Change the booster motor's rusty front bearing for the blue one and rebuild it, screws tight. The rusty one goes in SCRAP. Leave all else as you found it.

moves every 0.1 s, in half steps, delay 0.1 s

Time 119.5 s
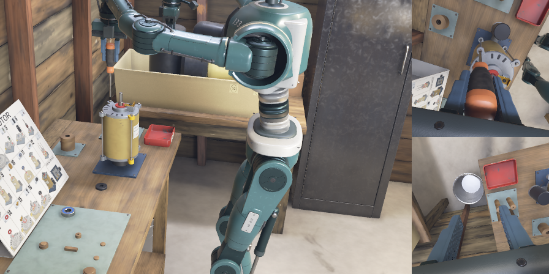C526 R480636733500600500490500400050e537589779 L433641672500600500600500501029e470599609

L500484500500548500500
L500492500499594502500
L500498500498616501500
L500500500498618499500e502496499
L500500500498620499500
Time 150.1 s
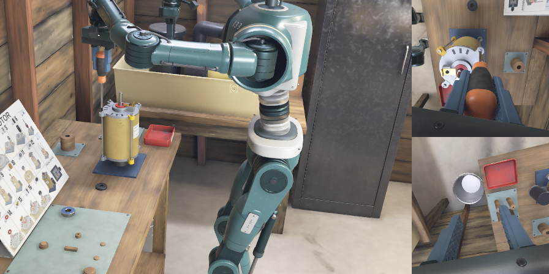C526 R480636733500600500490500400050e537590779 L431641648500600500402500521029e469601585

L498506499502380501500e502504494
L498506499502378501500
L498506499502378501500
L498506499500380500500e501504496
L498506499500380500500
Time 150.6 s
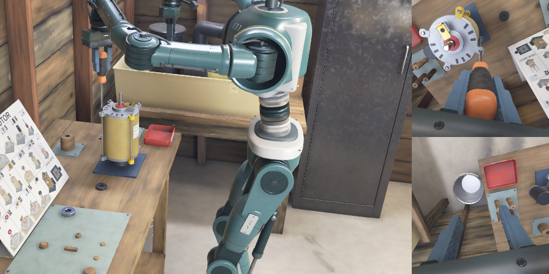C526 R480636733500600500490500400050e537591779 L431641648500600500436500423029e469602585

L498506499500378500500
L498506499500378500500e500502500
L498506499502378501500
L498506499502378501500
L498506499500378500500
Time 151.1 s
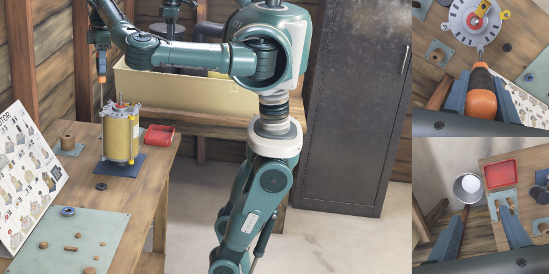C526 R480636733500600500490500400050e537590779 L431641648500600500538500408029e469602585

L498506499500378500500e499502502
L498506499500378500500
L499506498502386501500
L498506499500428500500
L498506499500470500500
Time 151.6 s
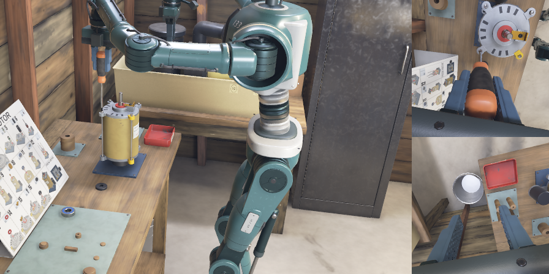C526 R480636733500600500490500400050e537590779 L431641648500600500599500489029e469604586

hold
hold
L498494499
L498486499500508500500
L500486500499548502500e501478496
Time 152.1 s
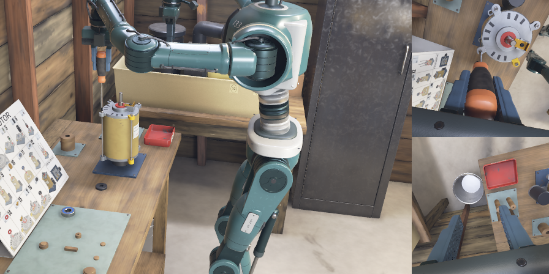C526 R480636733500600500490500400050e537590779 L430640648500600500600500501029e469604586

L502492499499592502500e503470490
L501496498498614499500e501478496
L498498499498618499500
L499502502500620500500
L500502500500620500500
